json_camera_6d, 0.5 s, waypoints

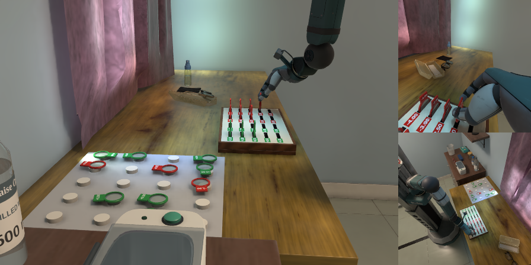R 196 -116 1167, -58 71 41, 11 -43 90, 8, tips 16 30 124, 16 62 126, 7 45 63. Base. Camera 354, 0 -94 -33
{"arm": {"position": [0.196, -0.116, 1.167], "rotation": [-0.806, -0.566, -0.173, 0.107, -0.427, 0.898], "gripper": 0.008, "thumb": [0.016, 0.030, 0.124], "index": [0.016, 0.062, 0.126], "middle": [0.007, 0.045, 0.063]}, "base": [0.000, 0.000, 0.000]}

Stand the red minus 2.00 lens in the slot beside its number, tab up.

{"arm": {"position": [0.196, -0.099, 1.174], "rotation": [-0.807, -0.565, -0.173, 0.105, -0.425, 0.899], "gripper": 0.000, "thumb": [0.016, 0.033, 0.123], "index": [0.016, 0.059, 0.125], "middle": [0.007, 0.044, 0.063]}, "base": [0.000, 0.000, 0.000]}
